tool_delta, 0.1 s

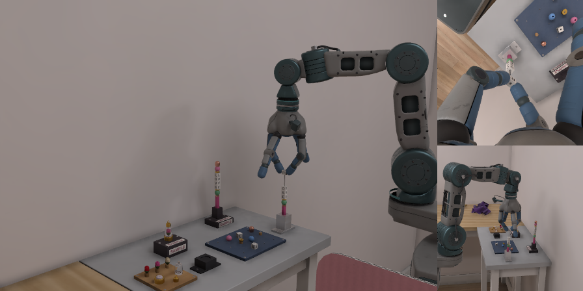R 186 342 1324, 0 100 0, -77 0 64, 8, tips 0 -14 158, 112 0 148, 0 14 158, -112 0 148. Camera 521, 0 21 98, 100 -1 0

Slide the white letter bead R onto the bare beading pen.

R500500508500500500492t500503499i500500500m500494498r500500500
